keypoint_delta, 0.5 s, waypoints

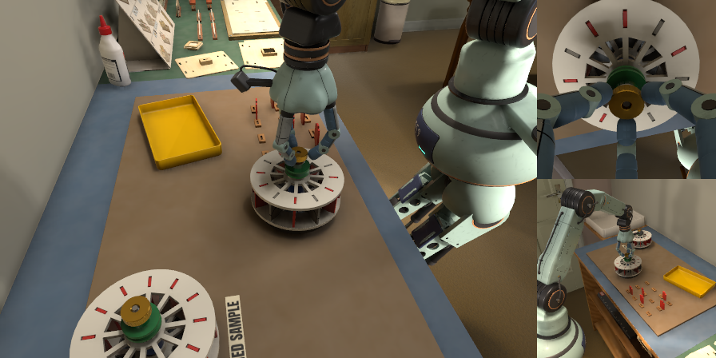R 48 346 464, 0 100 1, 60 0 80, 29, tips 0 -22 147, 20 11 146, -20 11 146. Base. Camera 487, 0 66 75, 100 0 0

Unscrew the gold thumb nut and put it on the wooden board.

R500500500512500516489500485t500514495i486493494m513492494 B500500500
